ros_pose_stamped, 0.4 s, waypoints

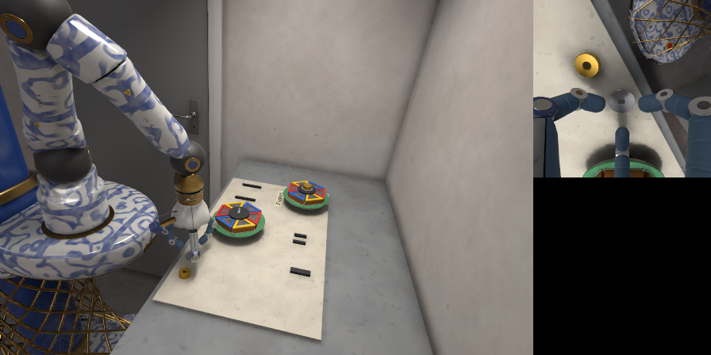R 357 18 31, 0 0 -100, -53 85 0, 43, tips 0 -30 132, 25 14 132, -26 15 133. Base. Camera 624 -524 561, -15 87 -47, 97 21 8
pose: {position: {x: 0.3566, y: 0.0179, z: 0.0312}, orientation: {x: -0.273, y: 0.962, z: 0.002, w: 0.001}}
gripper: {position: 0.0431}
thumb: {thumb_x: 0.0000, thumb_y: -0.0299, thumb_z: 0.1323}
index: {index_x: 0.0253, index_y: 0.0144, index_z: 0.1324}
middle: {middle_x: -0.0255, middle_y: 0.0150, middle_z: 0.1326}
base: {forward: 0.0000, left: 0.0000, turn_left: 0.000}

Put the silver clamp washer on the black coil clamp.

pose: {position: {x: 0.3567, y: 0.0179, z: 0.0055}, orientation: {x: -0.276, y: 0.961, z: -0.001, w: -0.001}}
gripper: {position: 0.0434}
thumb: {thumb_x: 0.0000, thumb_y: -0.0300, thumb_z: 0.1323}
index: {index_x: 0.0253, index_y: 0.0152, index_z: 0.1321}
middle: {middle_x: -0.0257, middle_y: 0.0150, middle_z: 0.1321}
base: {forward: -0.0001, left: -0.0002, turn_left: 0.000}
